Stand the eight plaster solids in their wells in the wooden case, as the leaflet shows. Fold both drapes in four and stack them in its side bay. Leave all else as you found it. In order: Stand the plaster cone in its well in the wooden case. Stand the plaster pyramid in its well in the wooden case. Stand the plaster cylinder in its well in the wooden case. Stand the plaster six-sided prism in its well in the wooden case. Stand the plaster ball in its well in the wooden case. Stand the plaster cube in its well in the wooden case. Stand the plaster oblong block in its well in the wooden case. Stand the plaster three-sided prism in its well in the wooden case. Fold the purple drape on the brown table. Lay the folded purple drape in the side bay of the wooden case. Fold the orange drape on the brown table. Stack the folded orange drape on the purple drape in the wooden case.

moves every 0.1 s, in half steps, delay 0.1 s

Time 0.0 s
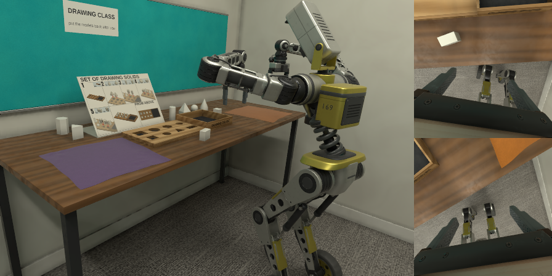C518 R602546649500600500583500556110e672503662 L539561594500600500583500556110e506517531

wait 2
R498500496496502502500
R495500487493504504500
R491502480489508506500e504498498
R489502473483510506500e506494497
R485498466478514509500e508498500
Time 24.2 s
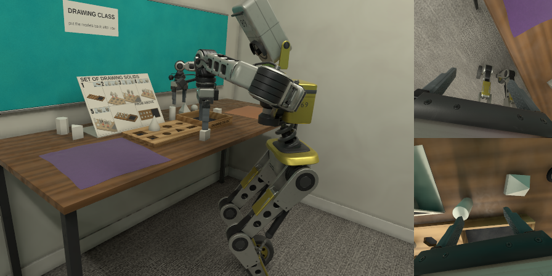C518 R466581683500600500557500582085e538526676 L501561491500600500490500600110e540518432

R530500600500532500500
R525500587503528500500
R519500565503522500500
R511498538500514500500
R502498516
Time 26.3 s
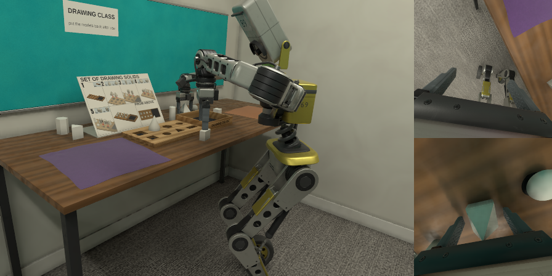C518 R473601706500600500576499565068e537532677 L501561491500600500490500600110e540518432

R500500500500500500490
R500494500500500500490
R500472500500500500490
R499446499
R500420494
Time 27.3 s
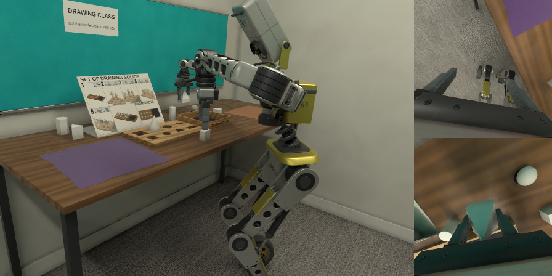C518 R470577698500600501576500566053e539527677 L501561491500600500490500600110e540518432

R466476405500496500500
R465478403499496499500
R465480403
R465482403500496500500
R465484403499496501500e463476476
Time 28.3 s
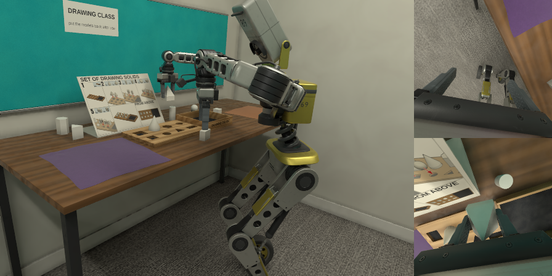C518 R451567646500600501571499571053e520516665 L501561491500600500490500600110e540517432

R465504403e449490449
R465508403500496500500e449492443
R465512403500496500500e450496439
R465514403499496501500e451500435
R465516403499496501500e454502429
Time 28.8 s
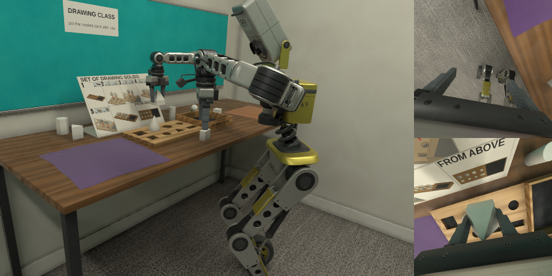C518 R441569619501600501568499573053e506514650 L501561491500600500490500600110e540517432

R465518403500496500500
R465520406501496501500
R465522406501496501500
R468530409499494501500
R471542417
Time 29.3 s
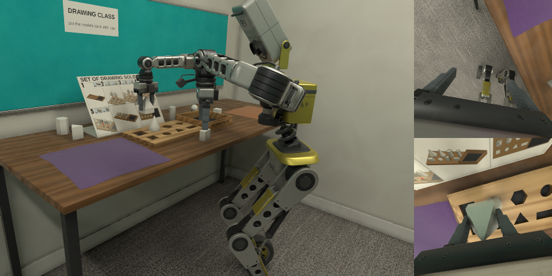C518 R431575593501600501566499575053e494517628 L501561491500600500490500600110e540518432

R480558451500496500500
R492568482
R499562499e497526497
R499546501e500516500
R500524500
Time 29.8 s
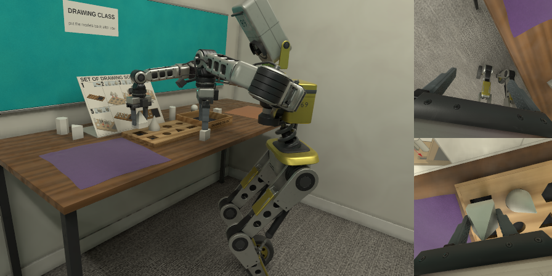C518 R427590581501600501563499577053e490526615 L501561491500600500490500600110e540517432

hold
hold
hold
R500504500499500501500
R501510501
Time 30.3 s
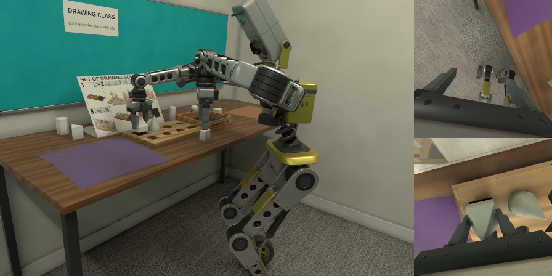C518 R427593581500600500563499577053e490528615 L501561491500600500490500600110e540517432

R503516500
R500520500
R499520499
R500516500
hold
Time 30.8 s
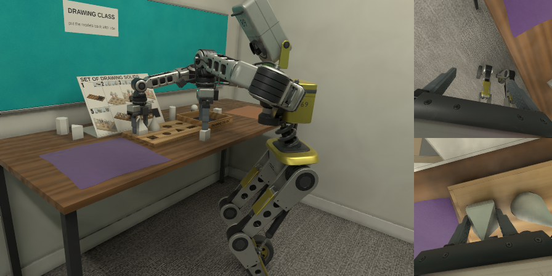C518 R427598581500600500563500577053e490530616 L501561491500600500490500600110e540517432

R500502500
hold
hold
R500500500500500500513
hold
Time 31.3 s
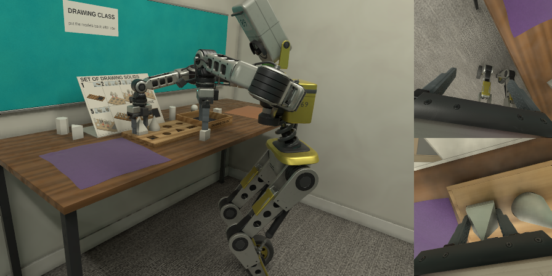C518 R427599581500600500563500577058e489531615 L501561491500600500490500600110e540517432

hold
hold
R501496501
R501474501
R501448501
R502426507
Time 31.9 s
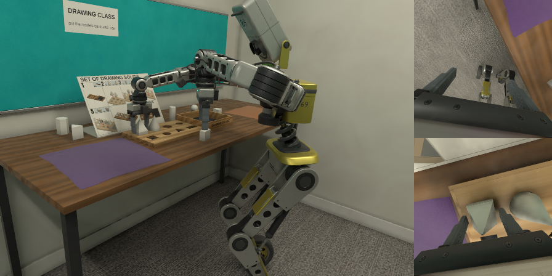C518 R428595581500600500563500577066e490530616 L501561491500600500490500600110e540517432

R506416520e511448521
R517434549500504500500e517454552
R525462579500508500500e525468579
R530484594500510500500
R533496597500510500503
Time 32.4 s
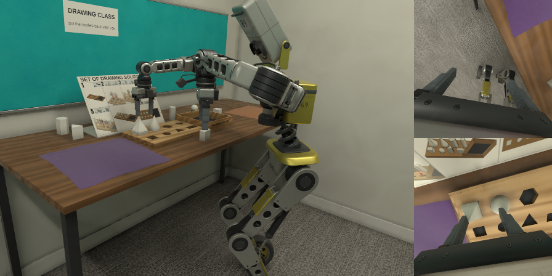C518 R431579594499600500566501575066e493519627 L501561491500600500490500600110e540518432

R534502595501508499500
R531502595501508499500
R531502595500510500500
R531502595499510499500e546500562
R531502595499508499500e546502557
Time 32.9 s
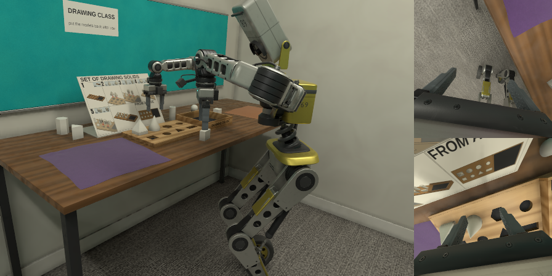C518 R440579620499600500573501569069e504518650 L501561491500600500490500600110e540518432

R531504595501508499503e547506552
R533502597501508499500e548506548
R533502597500510500500
R531502595500510500500
R531504595500508500500
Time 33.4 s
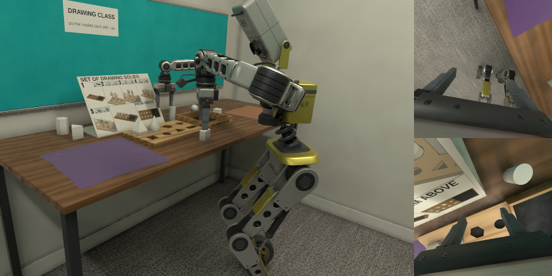C518 R449580647499600500578501562072e518520664 L501561491500600500490500600110e540518432

R530502594500508500500
R529502588501508499500
R523502569501508499500
R516502548
R508500524
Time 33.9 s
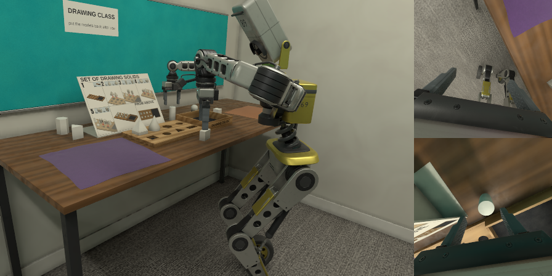C518 R456581669500600500582500557072e528524672 L501561491500600500490500600110e540518432

hold
R500500500
hold
R500504500
R499520499501502501500
R500540497e497502500
R500552497
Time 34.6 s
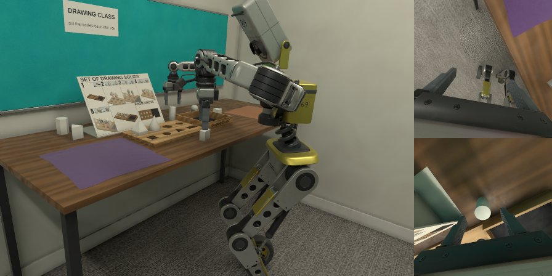C518 R457582671499600500583500556072e529525673 L501561491500600500490500600110e540517432

R499552499
R500544500
R500530500
R500514500
R500504500
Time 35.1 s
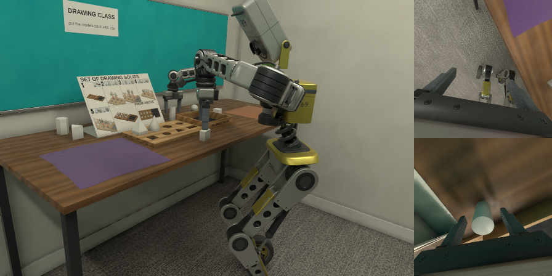C518 R457595670500600501583500556072e528527672 L501561491500600500490500600110e540517432

hold
R500500500500500500460
R500500500500500500460
R500500500500500500460
R500500500500500500462
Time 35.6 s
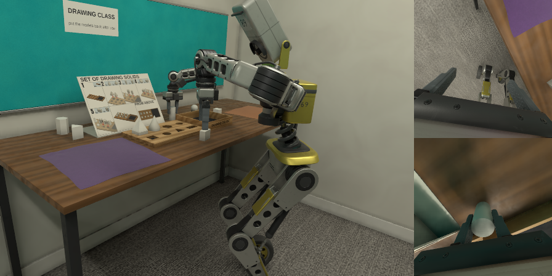C518 R457595670499600500583500556037e528527672 L501561491500600500490500600110e540517432

R500496500
R500474500
R501448499
R507432484500496500500
R512430467500490500500
R518444446500480500500
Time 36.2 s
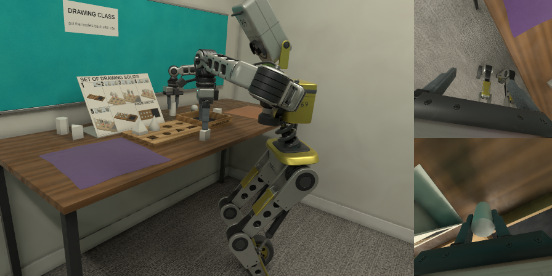C518 R457586669499600500582501557037e530525673 L501561491500600500490500600110e540517432

R525464427499470499500
R530482416500466497500e507488501
R531494411500466500500
R531506411500466500500
R530516418499466499500
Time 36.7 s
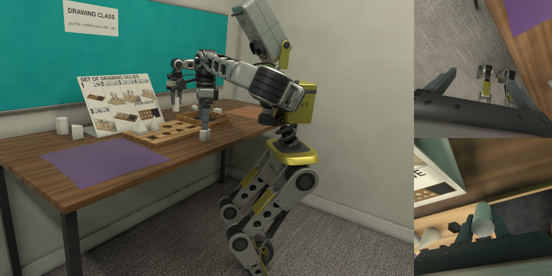C518 R464577649499600501564500577037e533523674 L501561491500600500490500600110e540518432

R524524434499470499500
R517532450499476499500
R510538471499484499500
R504538487500490500500
R501522496
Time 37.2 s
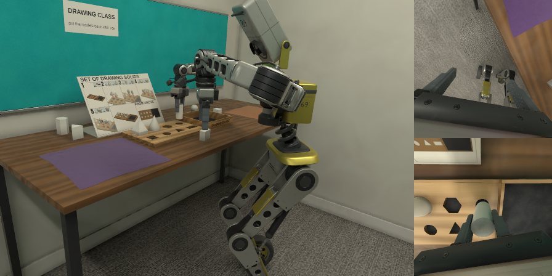C518 R470584634500600500544500590037e530524673 L501561491500600500490500600110e540517432

R500506500
hold
hold
R500506500497500500500
R499514501
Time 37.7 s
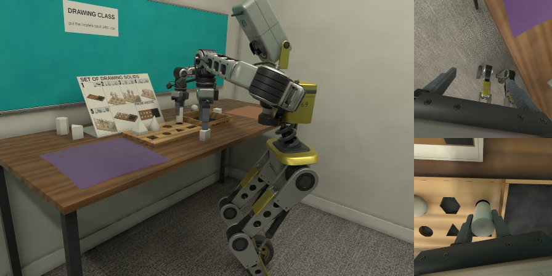C518 R470587633500600500542500591037e530525673 L501561491500600500490500600110e540517432

R499518501
R500520500
R500520500
R500516500
R500510500
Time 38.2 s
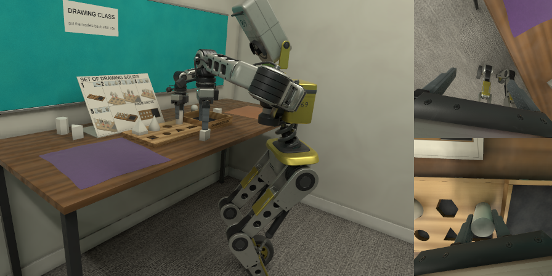C518 R470592633500600499542501591037e530526673 L501561491500600500490500600110e540517432

hold
hold
R500502500500500500513
hold
hold
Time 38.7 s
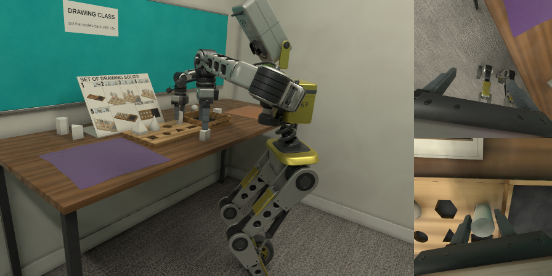C518 R470593633500600500542501591050e530526673 L501561491500600500490500600110e540517432

hold
R500486500e503488500
R500466500
R500444500
R500430500
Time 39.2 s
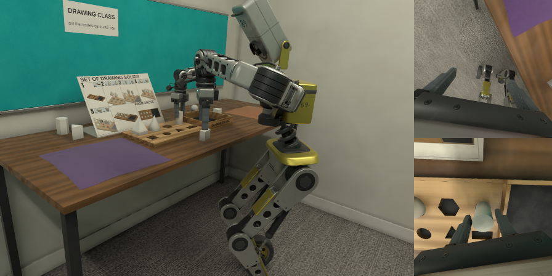C518 R470588633499600499542501591050e530525673 L501561491500600500490500600110e540518432

R500432500500500500520
R500448500
R500470500
R500488500
hold
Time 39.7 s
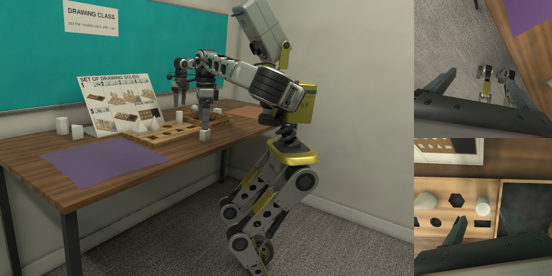C518 R470575633499600499542501591070e531522673 L501561491500600500490500600110e540518432

R500500500
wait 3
B496500504
B486500516
B473499533
R503498497 B460498548
R500498497 L504500498 B451498559
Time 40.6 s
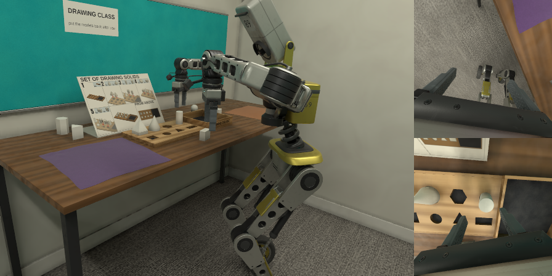C518 R472575628500600499537501593070e531522671 L510561488500600500485500599110e552518431

B445497565
B445497566
L501498501 B449497562
B457497553
L497500500 B468498540
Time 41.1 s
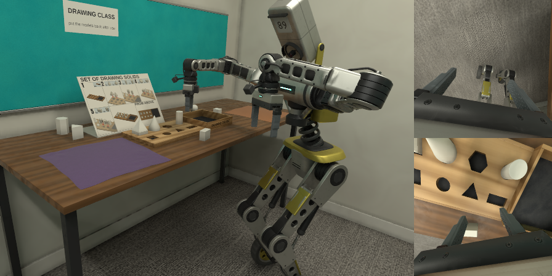C518 R485575606500600499514501599070e532521661 L556561479500600500463500593110e610518433

R499502501 B481499524
hold
R499502501 L494502500
hold
L500500500
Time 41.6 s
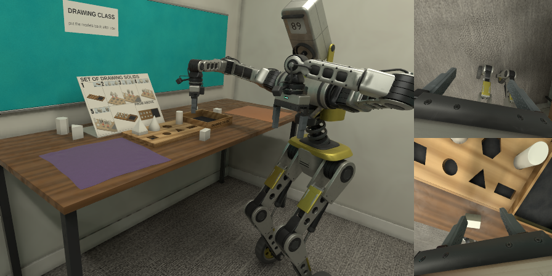C518 R490575600500600499506501600070e533522659 L570561479500600500455500589110e628518437

hold
hold
hold
B501500501
B507500504
B516500509
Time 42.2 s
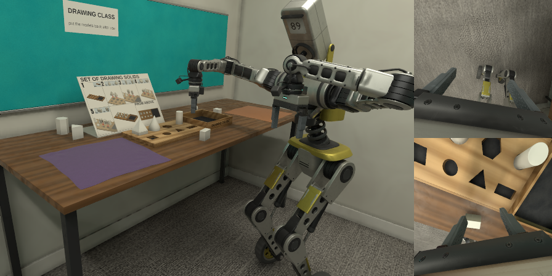C518 R490575600500600499506501600070e532522659 L570561478500600500455500589110e628518437

B526500514
B535501519
B543501524
B550501528
B556501531
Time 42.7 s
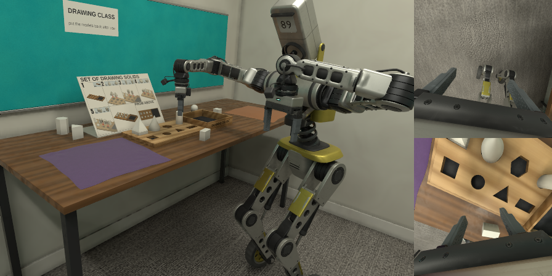C518 R472575582500600499499501600070e514522646 L561561466500600500449500586110e622518430

R499500499 B560502534
R500500497 B564503537
L501500499 B567503538
B568502538
B568502538
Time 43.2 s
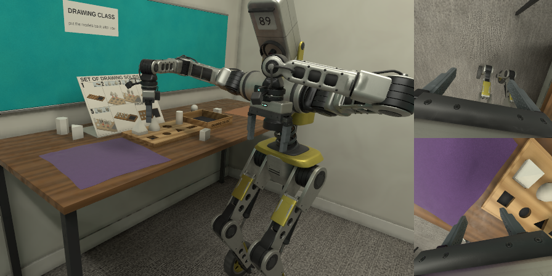C518 R441575543500600499486501599070e475522614 L545561441500600500438500578110e611518414

R500500500 B567502538
B564502537
B560502534
B555502531
B548502527
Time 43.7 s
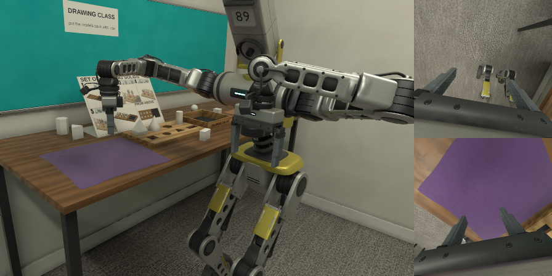C518 R415575501500600499472501596070e438522574 L532561414500600500428500569110e601518396

B541501523
B533500519
R500500503 L499500501 B524500514
B515500508
hold
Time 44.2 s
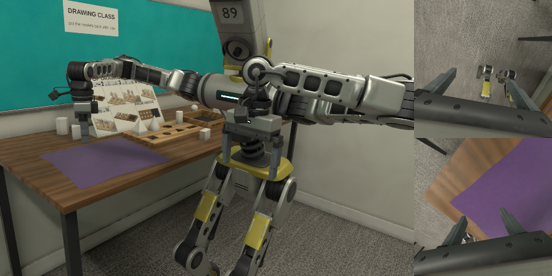C518 R404575477500600499465501594070e420522549 L527561398500600500423500563110e597518385

hold
hold
hold
hold
hold
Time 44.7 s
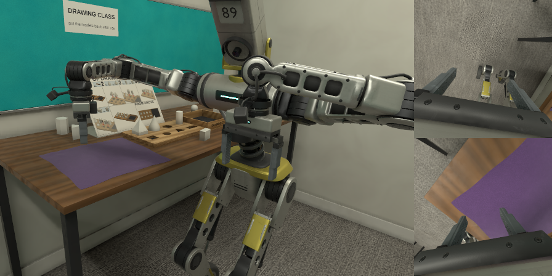C518 R404575476500600499465501594070e419522547 L526561398500600500423500563110e596518384

hold
R479502516500506503500
R454502534502514507500
R432504551503520508500
R421506560505524513500
R418506566505526513500
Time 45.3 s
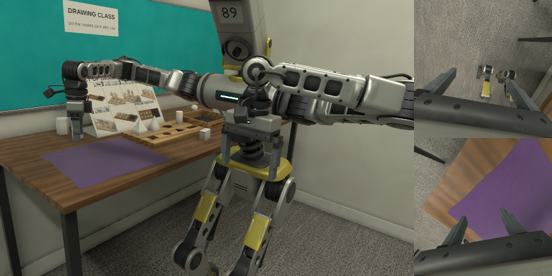C518 R395575483496600500474499596070e420524551 L526561398500600500423500563110e596518384

R421504572503526514500
R424504577503526514500
R429506578503528514500
R433506583505530515500
R437506587505530515503
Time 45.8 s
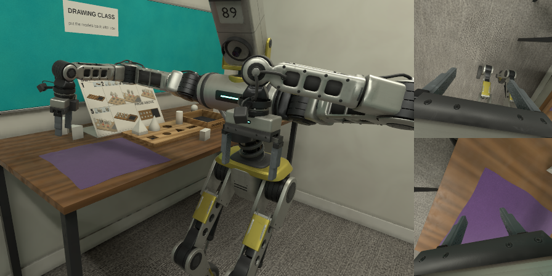C518 R374577503485599506499494600070e423528559 L526561398500600500423500563110e596518384

R443504589505530515500
R446504592505530515500
R450504593505530515500
R455506595505530515504
R458506597505530515500
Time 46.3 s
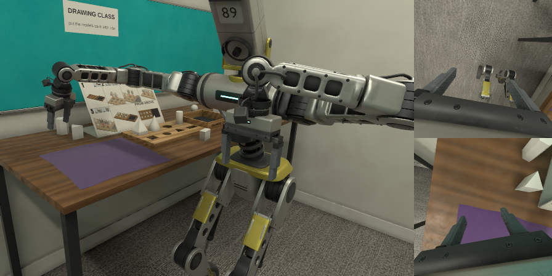C518 R358578527474595516529492595073e427532566 L526561398500600500423500563110e596518384

R459504599505530515500
R459504599506530514500
R459504599506530514503
R459504599505530515500
R460504597505530515500
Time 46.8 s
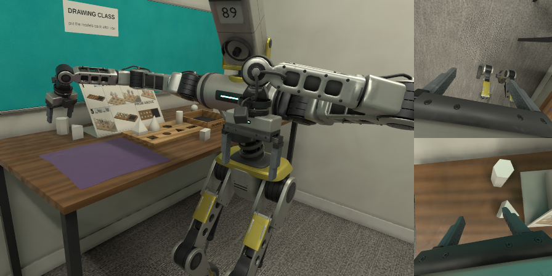C518 R347580554468590529555493583080e429534569 L526561398500600500423500563110e596518384

R460504595505530515500
R462502590505528515500
R468502572505522513500
R479502549503514508503
R489500523502506504500
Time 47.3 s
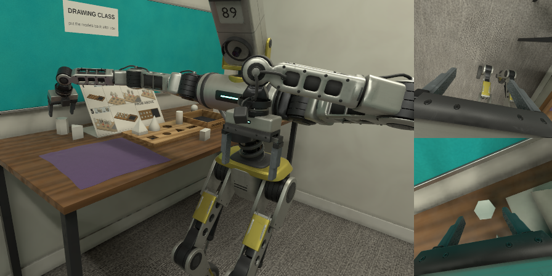C518 R337581579466585541576499565080e427534566 L526561398500600500423500563110e596518384

hold
R499500499501500501500
hold
hold
hold
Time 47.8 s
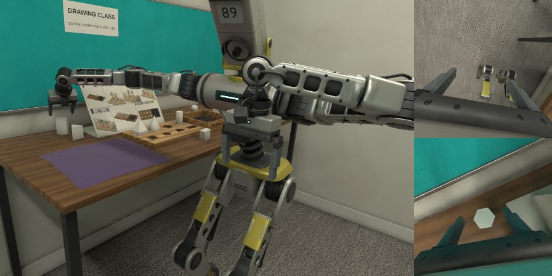C518 R335581582465583543578500563083e426533565 L526561398500600500423500563110e596518384

hold
hold
R500502497
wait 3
R511478488
R526454475
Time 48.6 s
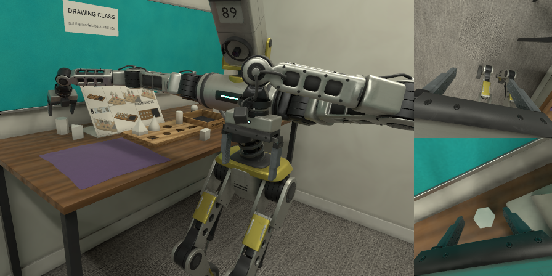C518 R336581582465583543578500563083e426533565 L526561398500600500423500563110e596518384

R540434466
R551426463
R565430466
R578442472
R590466483
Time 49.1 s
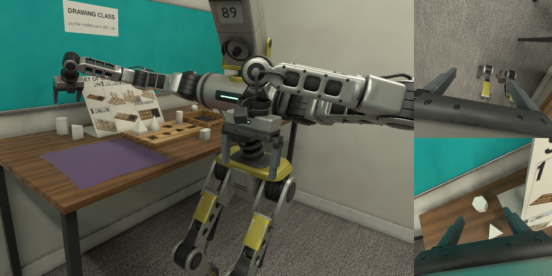C518 R350563572465583543577500563083e433536573 L526561398500600500423500563110e596518384

R593494492e546532541
R565534498e545534534
R530562501
R508564500
R503550500
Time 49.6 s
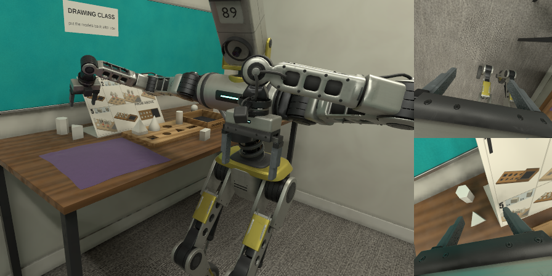C518 R366568571465583543578500563083e444543583 L526561398500600500423500563110e596518384

R503528500499500499500
R501510499
hold
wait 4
R499498501
hold
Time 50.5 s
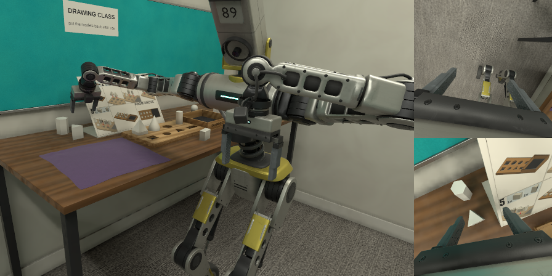C518 R366573571465584543578500563083e445543584 L526561398500600500423500563110e596518384

hold
hold
B503500500
B514500500
B529500501
B544500501
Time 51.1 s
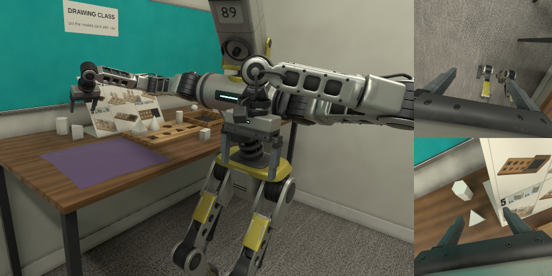C518 R365573570465584542578500563083e444543582 L525561397500600500423500563110e595518382

B553500501
B556500501
B555500502
B548500502
B538500501
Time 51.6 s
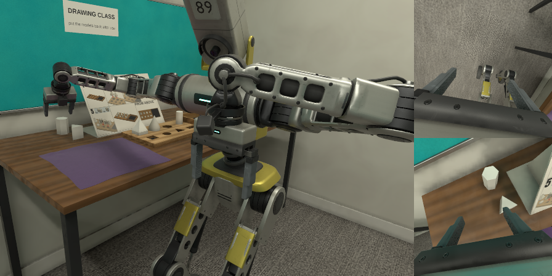C518 R347573547465584542577500563083e426543560 L508561375500600500422500563110e578518361

B524500500
hold
hold
R502500507500502500500 B500500500
R498504526500510500500
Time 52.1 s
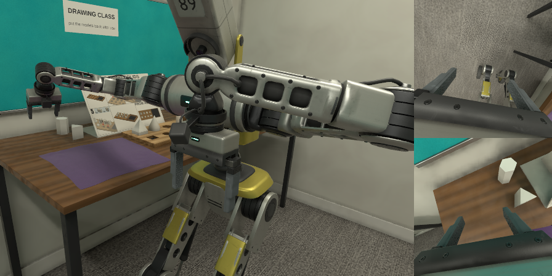C518 R339573538465584542577500563083e418543551 L501561366500600500422500563110e571518353

R494510553500520500500
R495514581500528500500
R496516598500534500500
R494518602500536500500
R494518602500538500500
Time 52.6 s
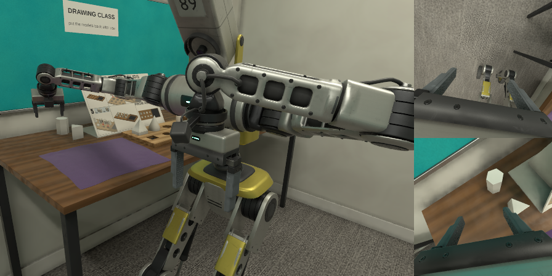C518 R338576554475584548589500546083e419543551 L501561366500600500422500563110e571518352

R494516599501538501500
R494516594501534501500
R497512576500528500500
R497508552500520500500
R498504526501510501500
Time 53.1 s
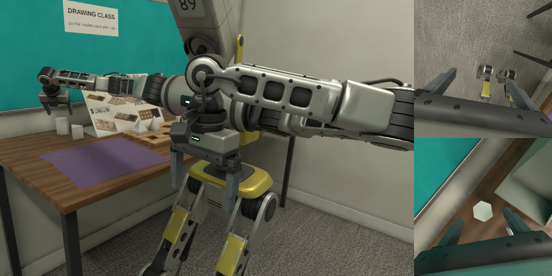C518 R337580580492584554599500515083e413540547 L501561366500600500422500563110e571518352

R497502509
R499500501
hold
hold
hold
R499520499
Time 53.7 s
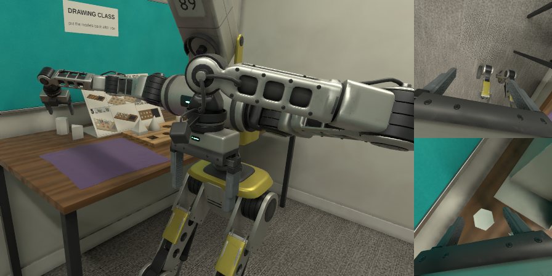C518 R336581583494584554599500511083e411539546 L501561366500600500422500563110e571518352

R497542494
R497556494e493510496
R499556499
R499544499
R500530500
